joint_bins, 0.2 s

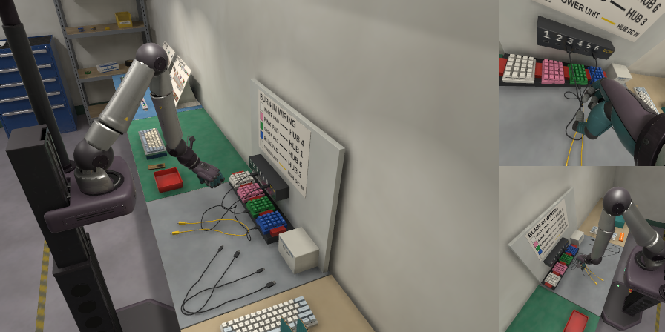R joints -18 44 6 127 52 -33 2, 456 105 972, 7 17 -98, 85 -52 -3, 11, tips 18 29 106, 17 65 108, 7 44 74, -10 40 66, -22 39 59. Torso joints 855. Base. Camera 150 -1076 1838, 31 78 -54, 92 -38 -2

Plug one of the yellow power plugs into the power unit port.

150 134 136 139 63 117 137 29 128 128 128 128 128 128 128 128 128 128 128 128 128 128 128 128 128 128 128
